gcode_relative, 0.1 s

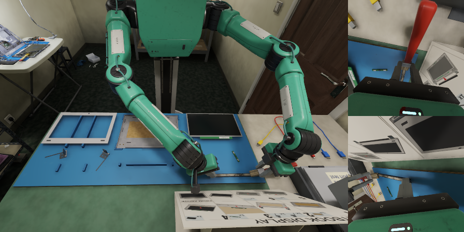R 752 109 29, 5 59 -81, -7 -80 -59, 0. L 767 304 50, -1 -15 -99, 100 -7 0, 24. Base. Camera 989 -106 640, -68 12 -72, 13 99 5

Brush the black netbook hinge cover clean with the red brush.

T1 G91 G1 X0.0 Y0.0 Z0.0 A0.0 B0.0 C0.0 S1.2
T2 G91 G1 X-0.7 Y-6.5 Z-0.1 A-0.2 B0.0 C-0.1 S0.0
